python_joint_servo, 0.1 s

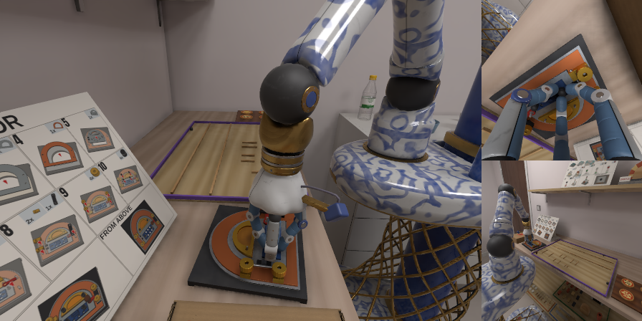R joints -50 38 -8 97 6 44 19, 414 344 39, 2 0 -100, 93 36 2, 14, tips 0 -15 146, 13 8 146, -13 7 146. Torso joints 550. Base. Camera 451 669 348, 5 -90 -42, -100 -6 1
arm.servo_j([-0.874, 0.664, -0.131, 1.698, 0.099, 0.770, 0.337])
arm.gripper.move(0.014)
arm.move_thumb(0.000, -0.015, 0.146)
arm.move_index(0.013, 0.008, 0.146)
arm.move_middle(-0.013, 0.007, 0.146)
torso.move(0.550)
base.move(0.000, 0.000, 0.000)

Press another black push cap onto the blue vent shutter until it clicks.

arm.gripper.move(0.018)
arm.move_thumb(0.000, -0.017, 0.146)
arm.move_index(0.014, 0.009, 0.147)
arm.move_middle(-0.014, 0.007, 0.146)
